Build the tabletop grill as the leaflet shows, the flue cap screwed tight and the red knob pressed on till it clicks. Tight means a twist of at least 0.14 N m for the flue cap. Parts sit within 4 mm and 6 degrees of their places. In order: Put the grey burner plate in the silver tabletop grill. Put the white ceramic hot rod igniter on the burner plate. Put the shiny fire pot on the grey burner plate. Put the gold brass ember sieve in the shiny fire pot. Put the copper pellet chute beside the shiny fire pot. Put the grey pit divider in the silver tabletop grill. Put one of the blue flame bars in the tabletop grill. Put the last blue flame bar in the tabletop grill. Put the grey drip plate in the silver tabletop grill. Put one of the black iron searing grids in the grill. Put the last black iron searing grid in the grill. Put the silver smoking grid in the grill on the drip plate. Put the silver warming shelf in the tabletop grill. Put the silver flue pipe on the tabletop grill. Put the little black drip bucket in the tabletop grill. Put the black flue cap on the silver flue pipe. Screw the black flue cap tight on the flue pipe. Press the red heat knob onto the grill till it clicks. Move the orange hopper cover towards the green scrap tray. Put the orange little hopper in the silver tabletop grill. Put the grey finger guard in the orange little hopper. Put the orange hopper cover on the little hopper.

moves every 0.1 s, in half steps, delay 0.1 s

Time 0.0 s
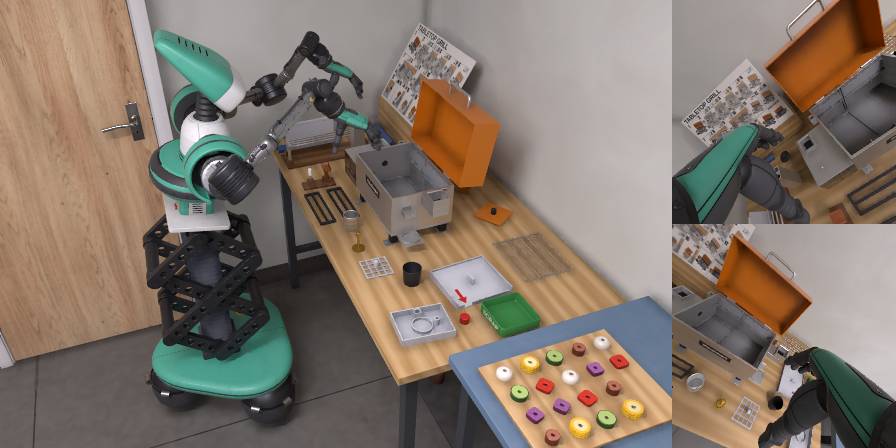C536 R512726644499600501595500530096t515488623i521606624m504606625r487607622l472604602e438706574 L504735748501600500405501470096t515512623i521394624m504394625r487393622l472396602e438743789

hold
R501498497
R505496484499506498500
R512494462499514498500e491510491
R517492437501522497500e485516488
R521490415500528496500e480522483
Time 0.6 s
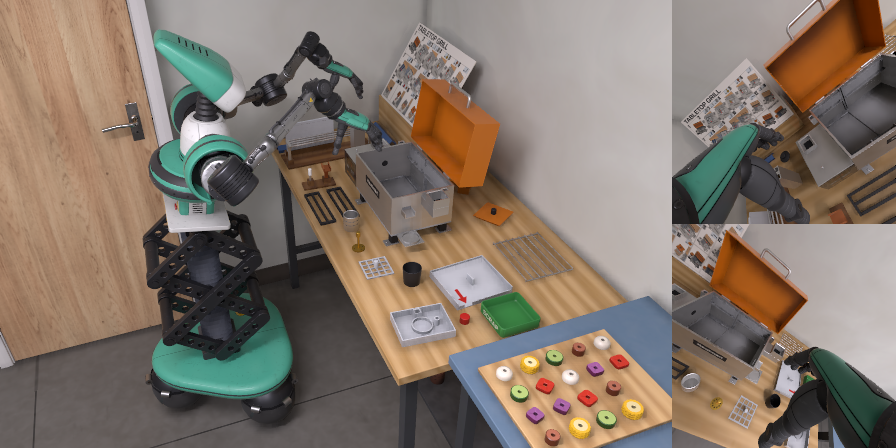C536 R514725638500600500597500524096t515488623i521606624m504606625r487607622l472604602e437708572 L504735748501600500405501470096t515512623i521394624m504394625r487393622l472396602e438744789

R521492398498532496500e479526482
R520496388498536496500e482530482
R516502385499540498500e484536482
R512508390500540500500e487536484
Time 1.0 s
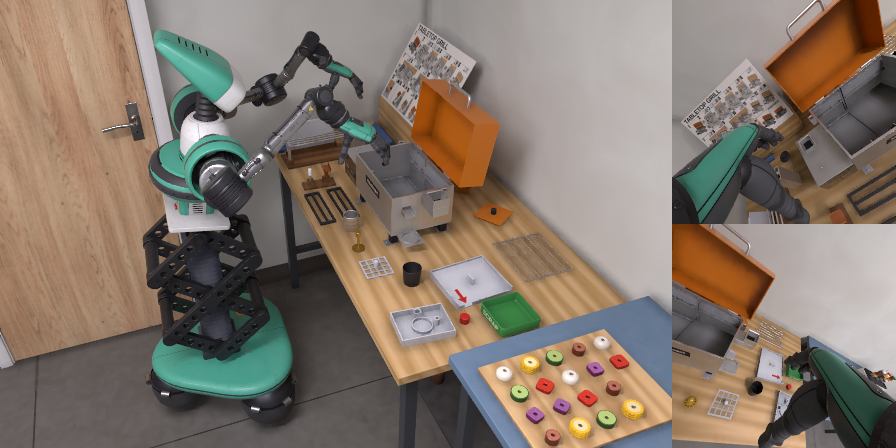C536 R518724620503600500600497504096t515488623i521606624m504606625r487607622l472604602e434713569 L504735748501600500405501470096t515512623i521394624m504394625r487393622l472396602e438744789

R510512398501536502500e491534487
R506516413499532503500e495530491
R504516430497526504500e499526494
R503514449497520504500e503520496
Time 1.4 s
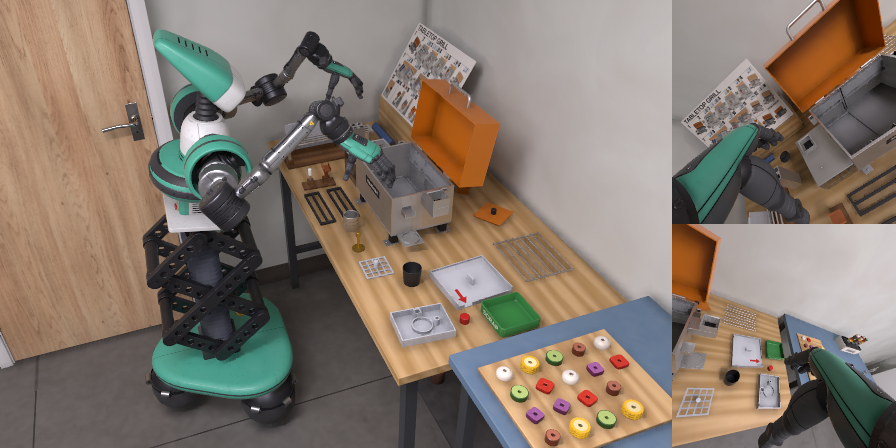C536 R520726600502600501598498478096t515488623i521606624m504606625r487607622l472604602e432721566 L504735748501600500405501470096t515512623i521394624m504394625r487393622l472396602e438744789

R500508466499514503500e504512498
R500504482e502506499
R499502494
hold
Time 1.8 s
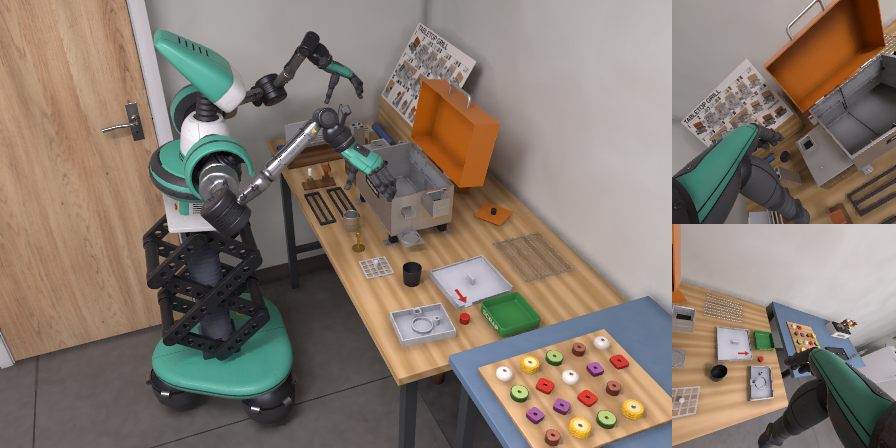C536 R521729592500600500595500468096t515488623i521606624m504606625r487607622l472604602e432724566 L504735748501600500405501470096t515512623i521394624m504394625r487393622l472396602e438744789

hold
hold
Rr500499500
Ri501500500m501500500r500482501l500495503
Ri502500500r501452490l503467506
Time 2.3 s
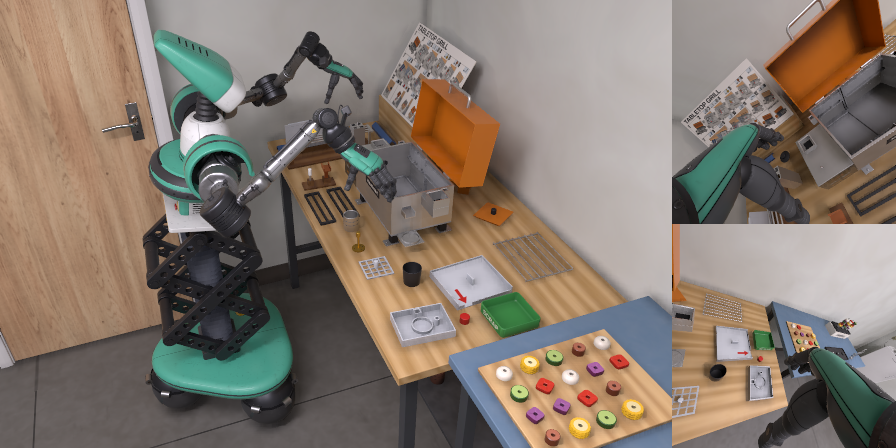C536 R521729592500600500595500469096t515488623i521606624m504606625r488606622l472604602e432724565 L504735748501600500405501470096t515512623i521394624m504394625r487393622l472396602e438744789

Rm502500500r502437461l507440489
Ri502500500r502455449l507442460
Rr501481459l502470454
Rr501498483l501494469
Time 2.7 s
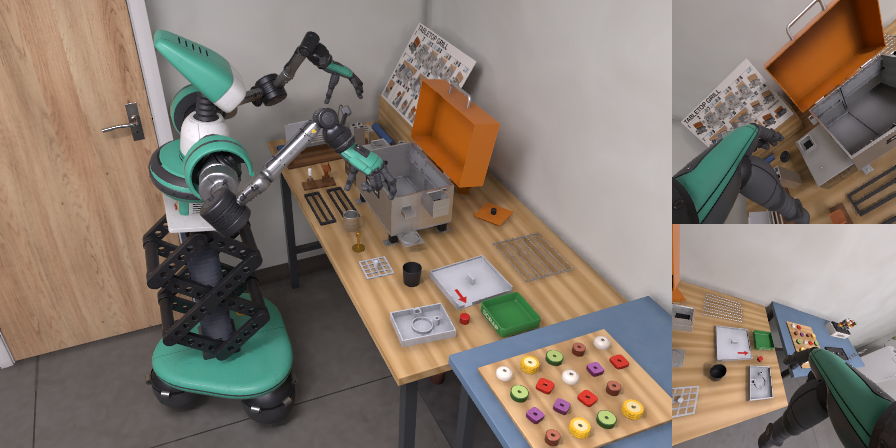C536 R521729592500600500595500469096t515488623i524605624m506606625r490540574l478537572e432724565 L504735748501600500405501470096t515512623i521394624m504394625r487393622l472396602e438744789

Rl501501491
R500502500t500502501i500495501m500498500r500501495l501500496 L498496501
R508516494t500507501i500489501m500492500 L496484502e499484503
R517534484t500511501i500487501m500488500 L495468503e497470506
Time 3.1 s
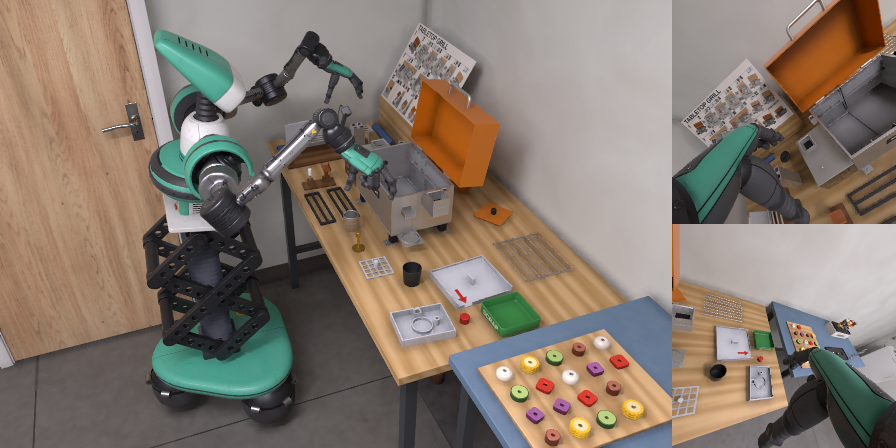C536 R521729592500600500595500469096t515489623i524602625m506605625r490540568l479539561e432724565 L504734748501600500405501470096t515512623i521394624m504394625r487393622l472396602e438743789

R529560473500502500500t500512501i500495500m500488500r500500499 L487456509500502500500e490460512
R540578465t500505500i500496500m500495500 L477452517500506500500e482460518
R546590462i500500499m501500500 L467458527500516500500e466466534
R546592462t500509501i500494500m500496500r500500499l500500499 L459470533500526500500e448472548
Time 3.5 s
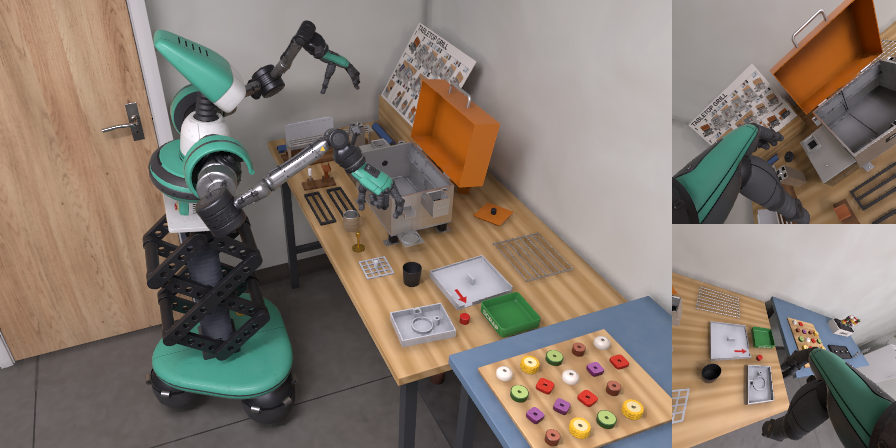C536 R529745585500600500595500468078t515500624i524592625m506594625r490540566l479539560e429724565 L499725752501600500403501475096t515512623i521394624m504394625r487393622l472396602e434735793

R544590463t500502500i500499500m500498500r501500500l500501500 L451482539500532500500e434478555
R544588463t500508501i500496501m500496500r500500499 L444488543498532501500e423484556
R546590462t500498499i500501500m500499500r500500501l500500501 L440494545498532501500e417488553
R546592462i500501500m501500500 L440496545498532501500e420494545
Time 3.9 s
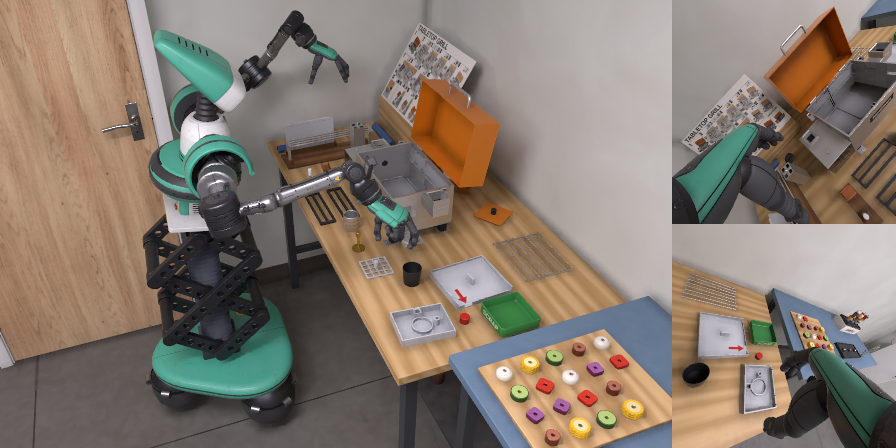C536 R538764578499600500595501468068t515506625i524589626m506590625r490540566l479540560e432726565 L488722760501600500400501498096t515512623i521394624m504394625r487393622l472396602e419731804

R546594462m500501500 L450500538498526501500
R546592462 L463500529500520500500
R547592464 L481500515501512502500
R545594465
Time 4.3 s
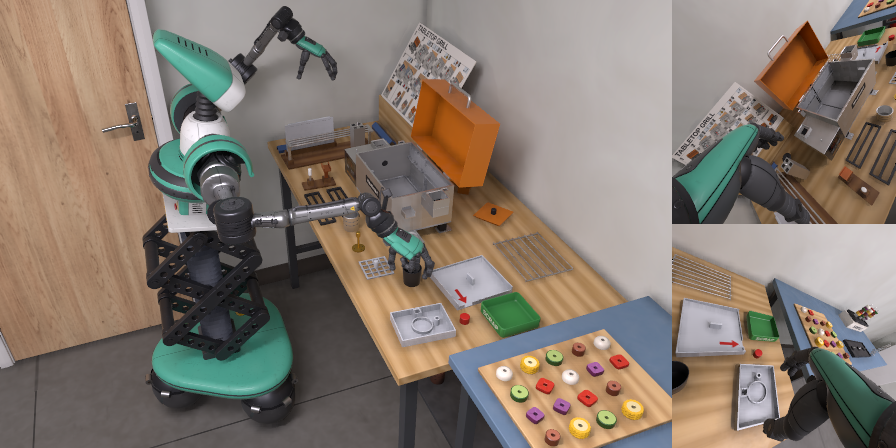C536 R546781571499600500595501468073t515503624i524590626m506591625r490540566l478539560e437731566 L480722766501600500401501513096t515512623i521394624m504394625r487393622l472396602e410732809

R538598469
R532596474
R521582484
R510562493
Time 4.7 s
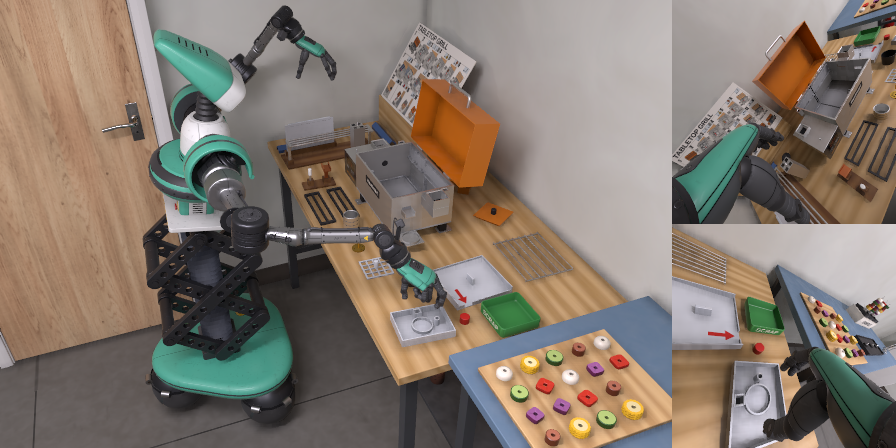C536 R554801565499600500595501468073t515503624i524590626m506591625r490540566l478539560e445740568 L480722766500600500401500513096t515512623i521394624m504394625r487393622l472396602e409732809

R503534496
hold
R500502500
hold
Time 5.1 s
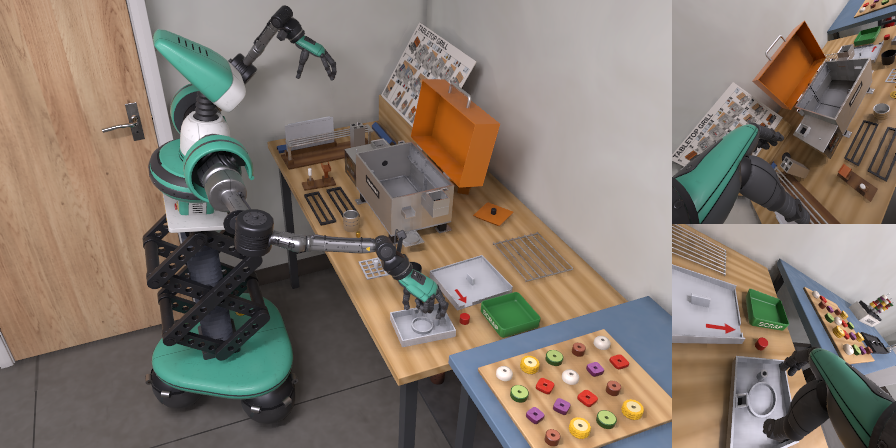C536 R554807564500600500595500468073t515503624i524590626m506591625r490540566l478539560e447743569 L480722766500600500401500513096t515512623i521394624m504394625r487393622l472396602e410732809

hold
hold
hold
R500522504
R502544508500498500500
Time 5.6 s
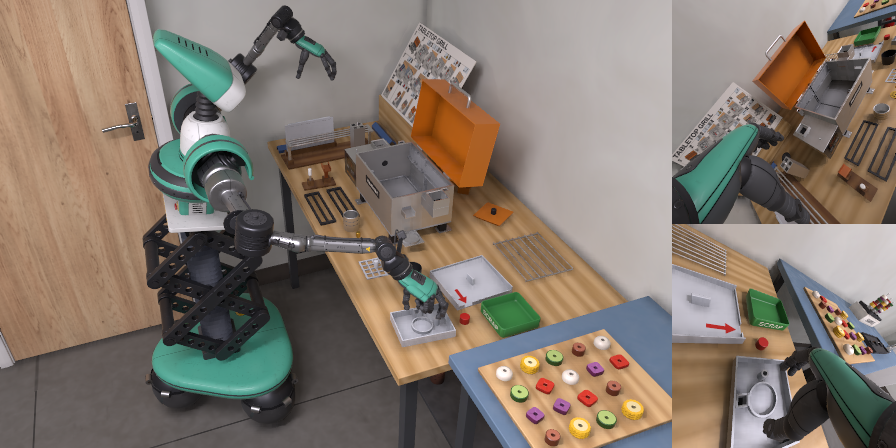C536 R554807565500600500595500468073t515503624i524590626m506591625r490540566l478539560e447743569 L480722766500600500401500513096t515512623i521394624m504394625r487393622l472396602e410732809

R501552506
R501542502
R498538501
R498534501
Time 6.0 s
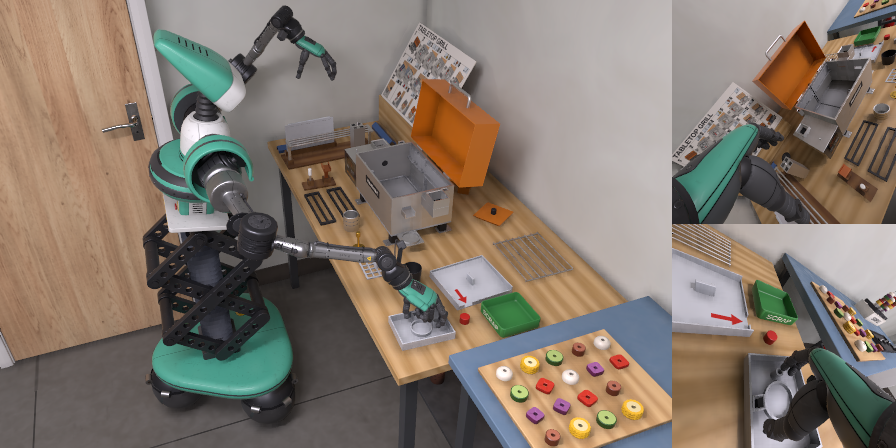C536 R554818566500600500595500469073t514503624i524591625m506591625r490540566l478539560e449747570 L480722766500600500401500513096t515512623i521394624m504394625r487393622l472396602e410732809

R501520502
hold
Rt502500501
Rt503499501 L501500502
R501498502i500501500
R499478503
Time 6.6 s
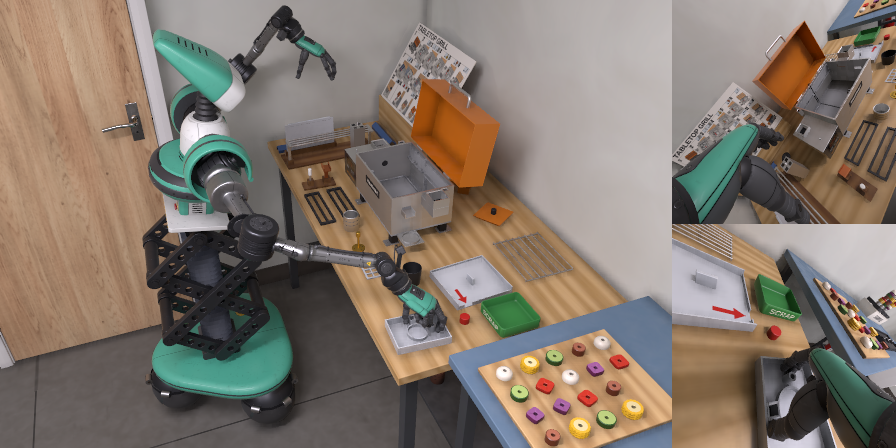C536 R554821565500600500595500469073t513503624i523590626m506591625r490540566l478539560e449748571 L480722766500600500401500513096t515512623i521394624m504394625r487393622l472396602e410732809

R499454503m500499500
R500436504t502506500i500497500m500496500r500500498l501500498
R500436504t502514500i500493500m500492499r500500497l501500497
R498460501t501518499i500491500m500491499r500500497
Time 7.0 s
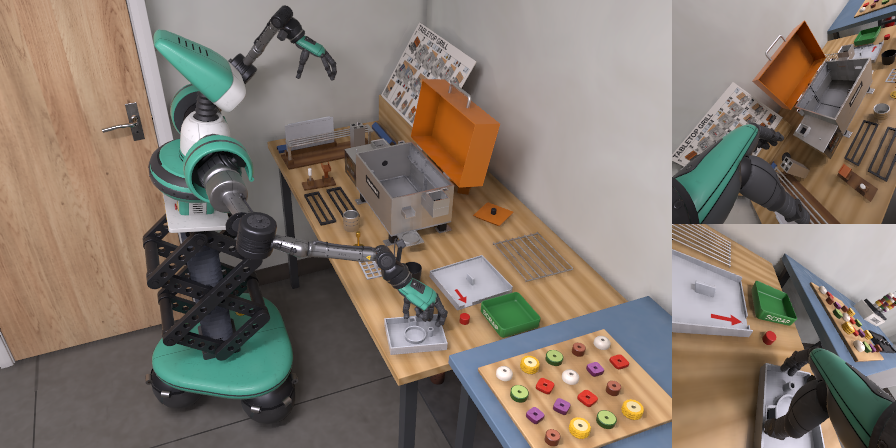C536 R554813566500600500595500469071t515504625i523590626m506590625r490540566l479539560e448745570 L480722766500600500401500513096t515512623i521394624m504394625r487393622l472396602e409732809

R499484498t500494499i500504499m500504500r500500501l500500501
Ri501507500
hold
Rt500495500i500502500
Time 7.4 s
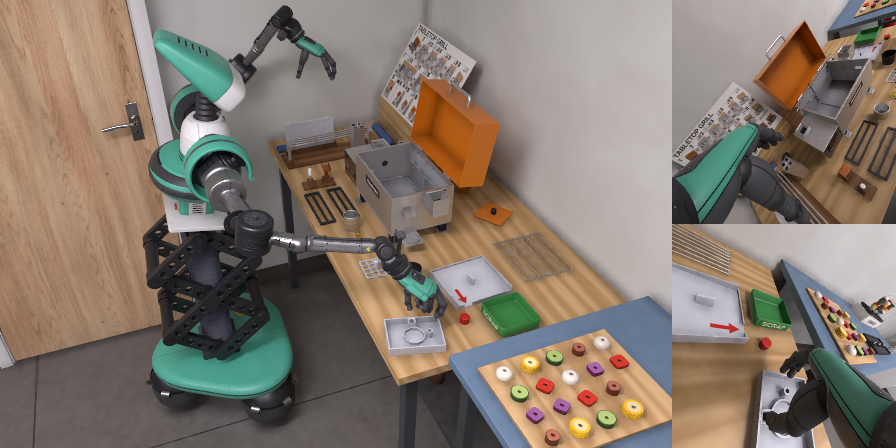C536 R554808566500600500595500469066t515508624i523589625m506589625r490540565l479539559e447743569 L480722766500600500401500513096t515512623i521394624m504394625r487393622l472396602e409732809

hold
hold
hold
R489496479500508500500
R477492456500516500500
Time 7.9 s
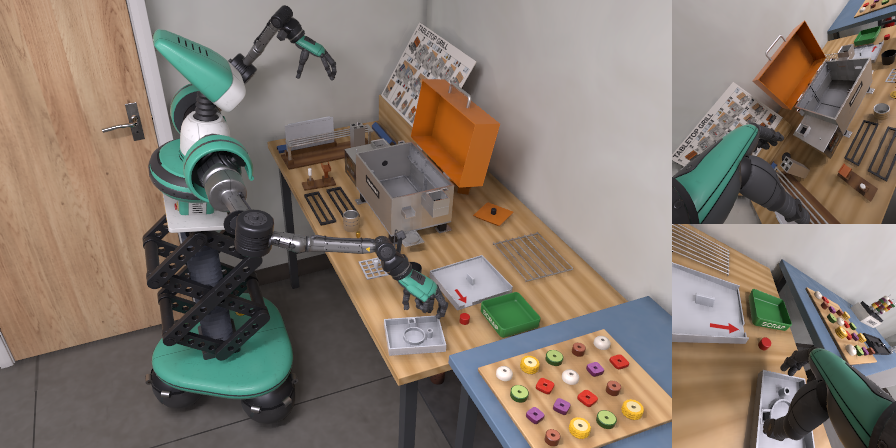C536 R554808566500600500595500469073t515503624i523590625m506591625r490540566l479539559e447743569 L480722766500600500401500513096t515512623i521394624m504394625r487393622l472396602e409732809

R467492443500522500500
R468496447500522500500
R480498466500514500500
R493500486500506500500
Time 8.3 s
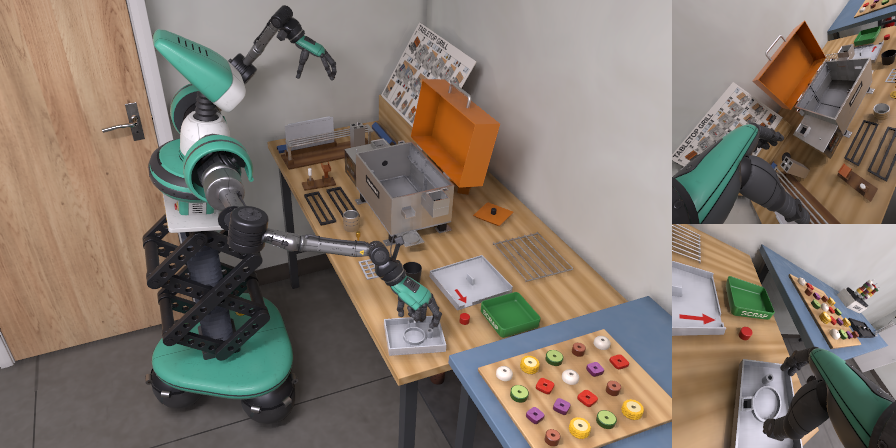C536 R549807556500600500590500456073t515503624i523590625m506591625r490540566l479539559e443738567 L480722766500600500401500513096t515512623i521394624m504394625r487393622l472396602e409732809

hold
hold
hold
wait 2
R501524506
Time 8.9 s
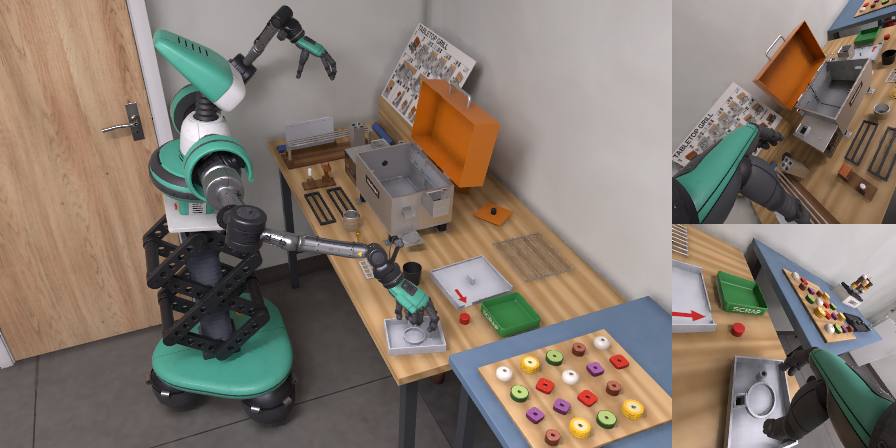C536 R548807554500600500589500454073t515503624i523590625m506591625r490540566l479539559e443738567 L480722766500600500401500513096t515512623i521394624m504394625r487393622l472396602e409732809

R501546511
R501552511
R500542504
R498538501
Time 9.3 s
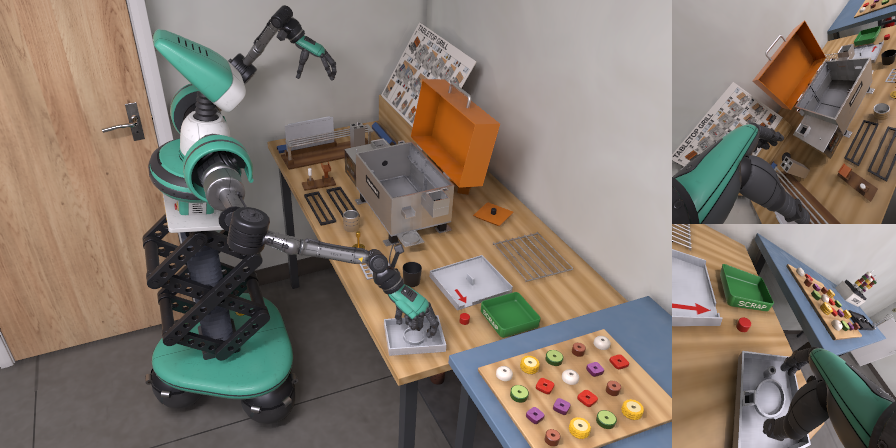C536 R548814555500600500589500454073t515503624i523590625m506591625r490540566l479539559e444741568 L480722766500600500401500513096t515512623i521394624m504394625r487393622l472396602e409732809

R500532500
R500520500
hold
hold
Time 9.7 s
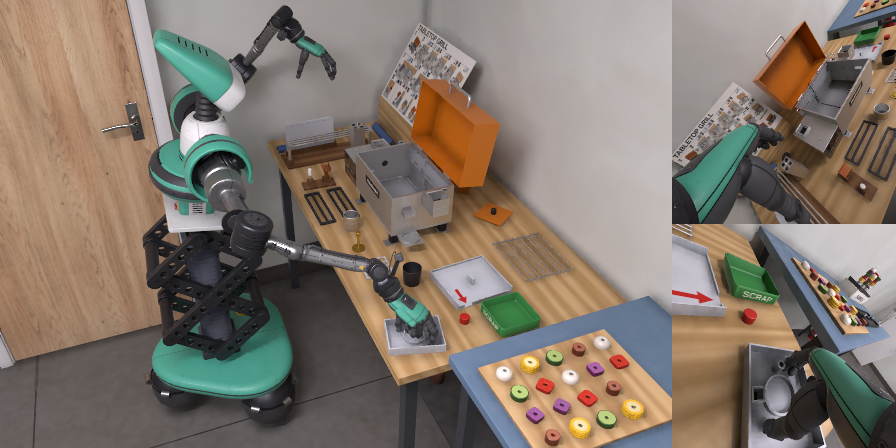C536 R548821556500600500589500454073t515503624i523591625m506591625r490540566l479539559e445743569 L480722766500600500401500513096t515512623i521394624m504394625r487393622l472396602e409732809

hold
Rt500503500i500497500m500497500
Rt500505500i500495500m500495500
Ri500495500
Rt500505500i500495500m500495500
Rt500505500i501495500m500495500
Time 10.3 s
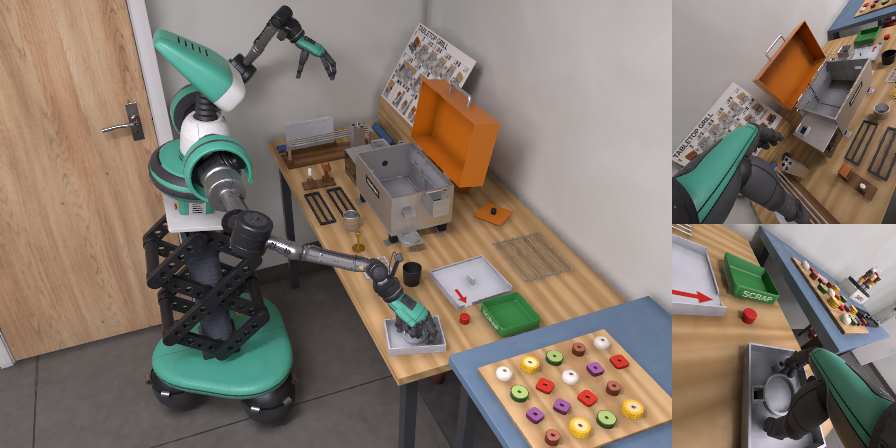C536 R548821556500600500589500454067t515505624i523587625m506587625r490540566l479539559e445743569 L480722766500600500401500513096t515512623i521394624m504394625r487393622l472396602e409732809

Rt500505500i501499500m500495500
Rt500506500m500495500
Ri500501500m500495500
Rt500506500m500495500
Rt500506500m500501500
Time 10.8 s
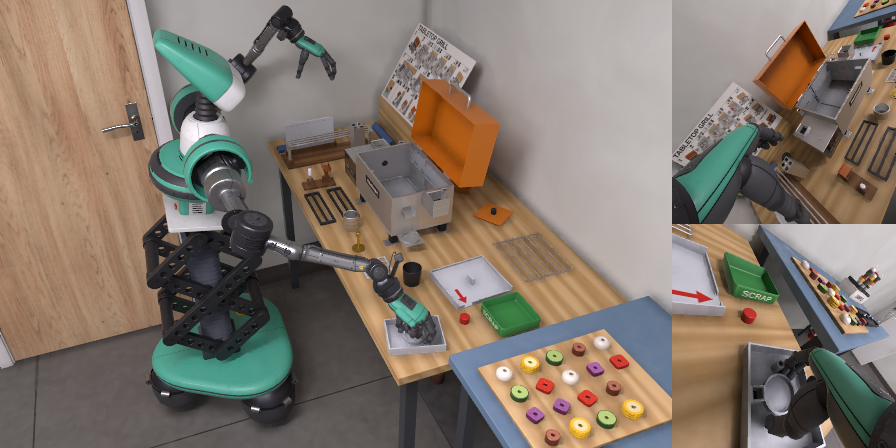C536 R548821556500600500589500454059t515510624i523586625m506581625r490540566l479539559e445743569 L480722766500600500401500513096t515512623i521394624m504394625r487393622l472396602e409732809

R501502502m500501500
Rt500505500
Rt500507500i500496500m500496500
Rt501522497i500488500m500489498r500500498l500500498
Rt503536491i499481498m499482495r500500497
Rt503540489i499482498m499480494l501500497
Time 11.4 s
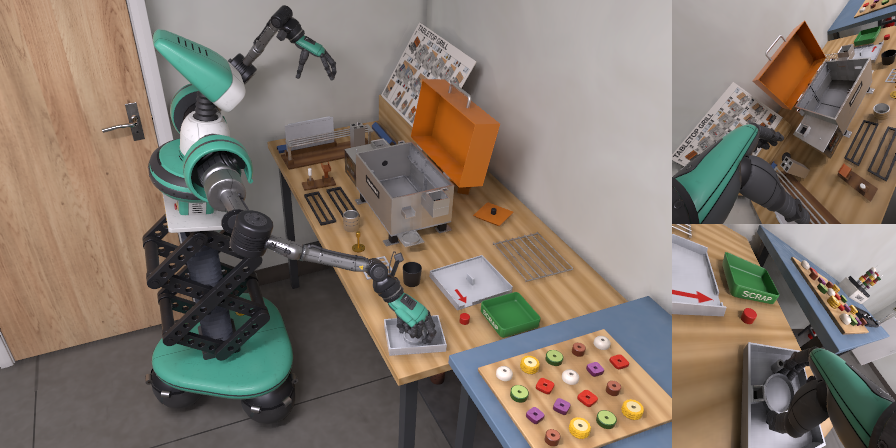C536 R548821556500600500589500454051t516514624i523581625m506580625r490540564l478539558e445743569 L480722766500600500401500513096t515512623i521394624m504394625r487393622l472396602e409732809

Rt503540488i499482497m499477493r500500497
Rt503540488i499482497r500500497l501501498
Rl501501498
Rr500500497l500500498
Rl500500498
hold
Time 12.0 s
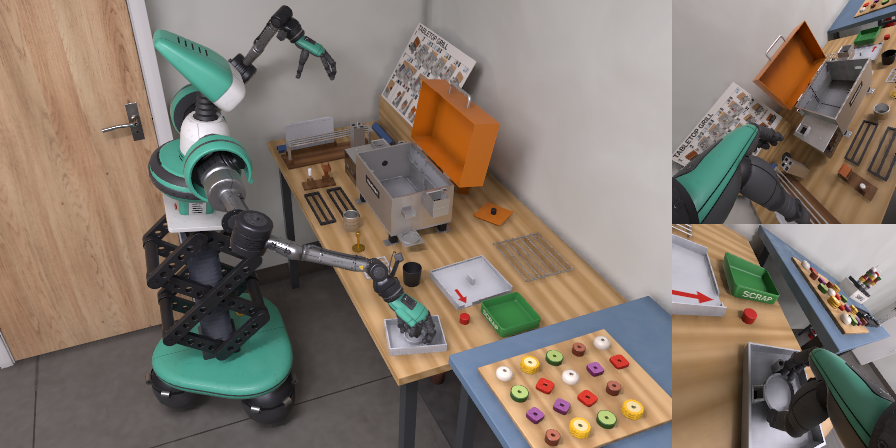C536 R548821556500600500589500454050t516515624i523580625m506580625r490540560l479540554e445743569 L480722766500600500401500513096t515512623i521394624m504394625r487393622l472396602e409732809

Rr500501498l500501498
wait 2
R500488500t502540487r499501499l500501499
R500474500
R502474499
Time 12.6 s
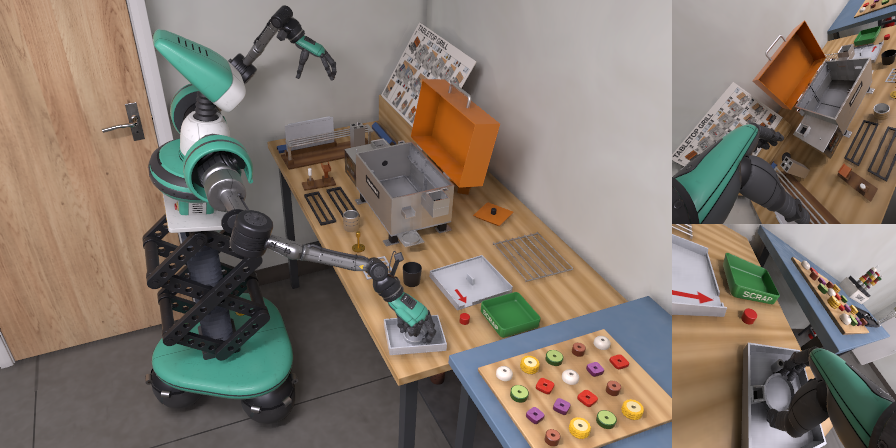C536 R548820556500600500589500454050t515515624i523580625m506580625r490541557l478541552e445743569 L480722766500600500401500513096t515512623i521394624m504394625r487393622l472396602e409732809

Rr500501499
hold
R500496500
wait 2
R497494499
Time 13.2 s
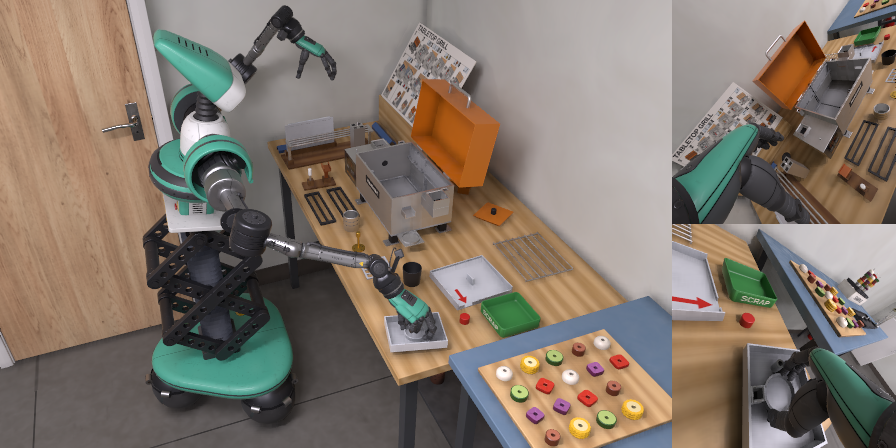C536 R548817556500600500589500454050t515515624i523580625m506580625r490542556l478542551e445742568 L480722766500600500401500513096t515512623i521394624m504394625r487393622l472396602e409732809

hold
hold
hold
R498478505
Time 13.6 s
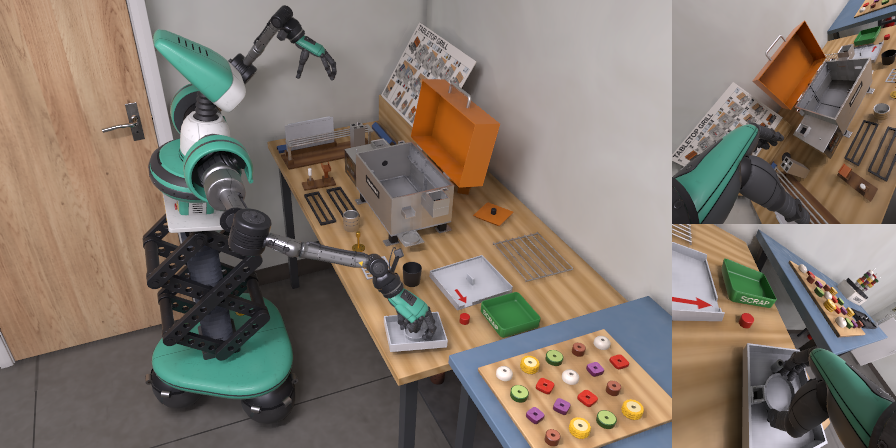C536 R548817556500600500589500454050t515515624i523580625m506580625r490542556l478542551e444741568 L480722766500600500401500513096t515512623i521394624m504394625r487393622l472396602e409732809

R498456513
R494436532500498500500
R488430554
R482432573500496500500
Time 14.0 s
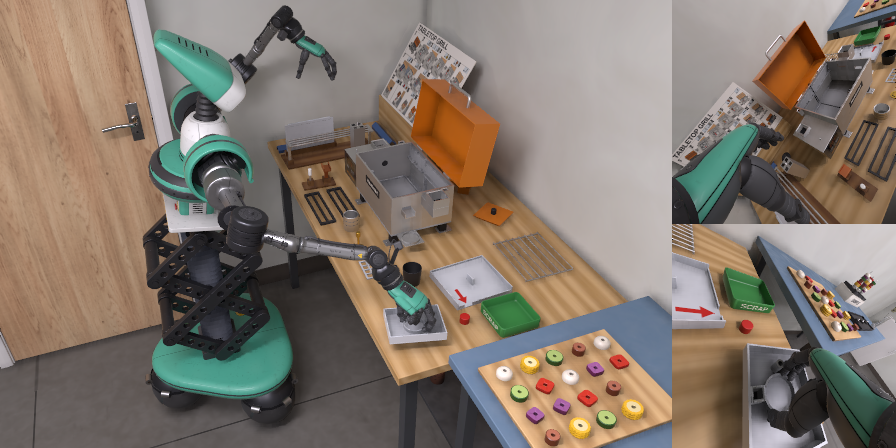C536 R547808560500600500589500454050t515515624i523580625m506580625r490542556l478542551e442736567 L480722766500600500401500513096t515512623i521394624m504394625r487393622l472396602e409732809

R479442585500496500500
R481448596500496500500
R480450599501496502500
R478450600501496502500
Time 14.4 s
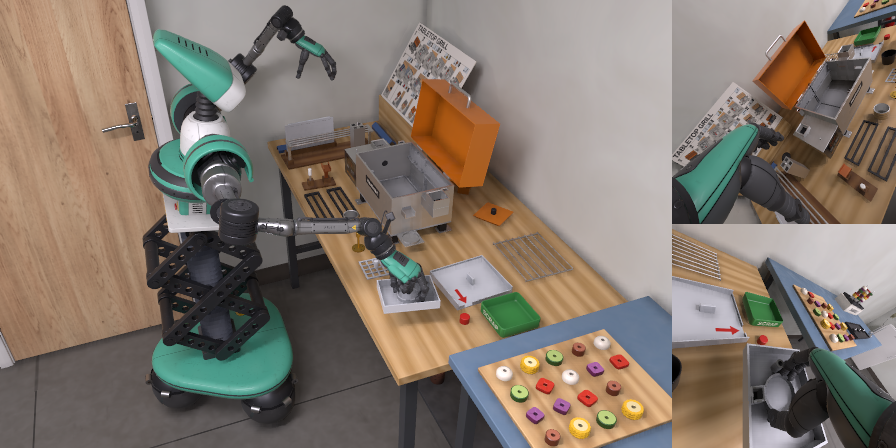C536 R543796578501600500590499457050t515515624i523580625m506580625r490542556l478542551e439731566 L480722766500600500401500513096t515512623i521394624m504394625r487393622l472396602e409732809

R478452600503496501500
R479450602502496499500
R479450602501496502500
R479452602501496502500
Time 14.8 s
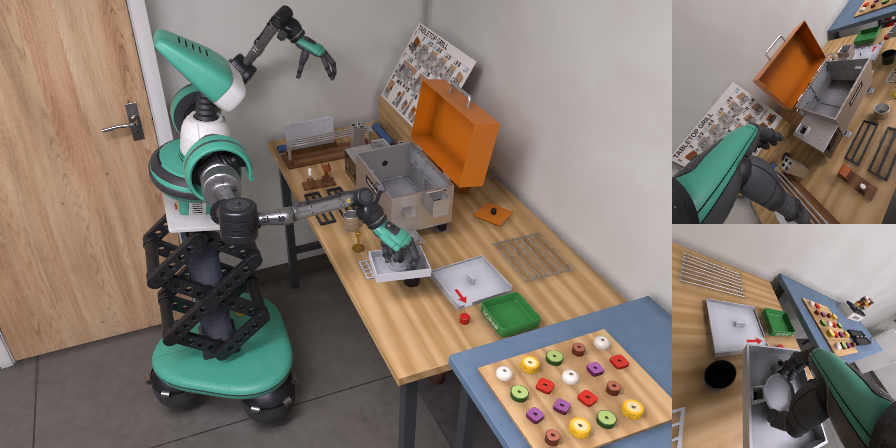C536 R539787596501600500591499459050t515515624i523580625m506580625r490542556l478542551e439732566 L480722766500600500401500513096t515512623i521394624m504394625r487393622l472396602e410732809

R479452602501496502500
R479452602503496501500
R479452602503496501500e560550532
R481454601500496500500
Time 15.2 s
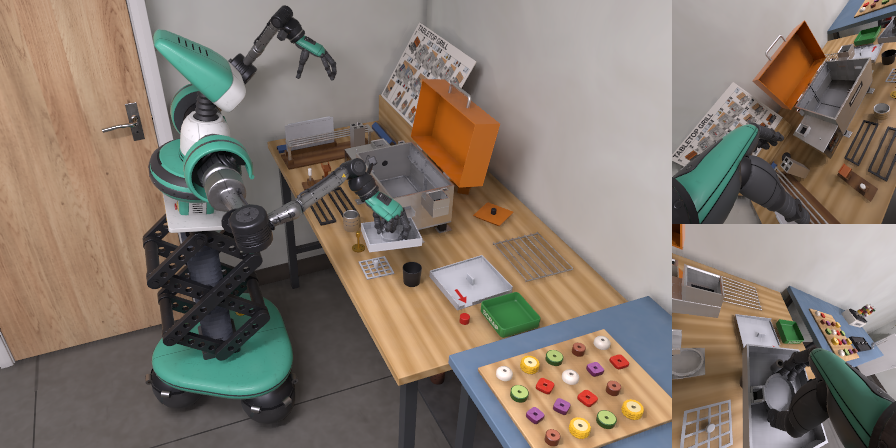C536 R534776619501600501592500461050t515515624i523580625m506580625r490542556l478542551e450743571 L480722766500600500401500513096t515512623i521394624m504394625r487393622l472396602e409732809

R482454602500494500500
R486462602
R493468603501496502500
R501476606501496502500e575520578
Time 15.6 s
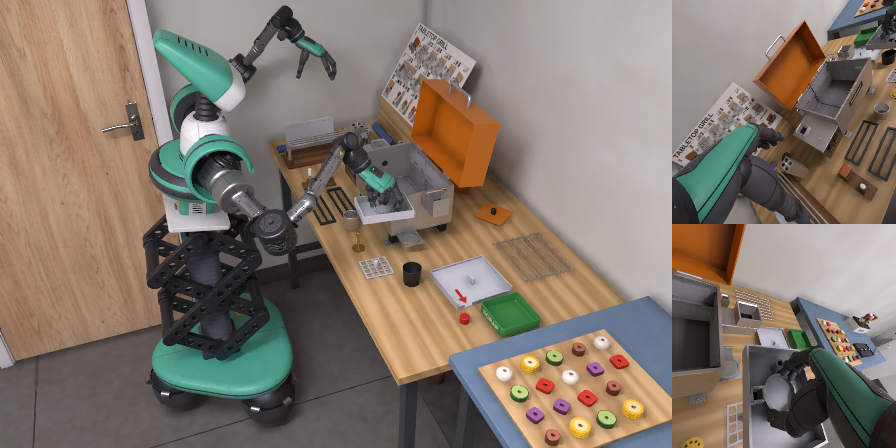C536 R531768637501600501593500464050t515515624i523580625m506580625r490542556l478542551e462750580 L480722766500600500401500513096t515512623i521394624m504394625r487393622l472396602e409732809

R508482606502494499500e566496574
R514490608502494499500e558480571
R518496608e554472573
R519496610502496499500e548472579
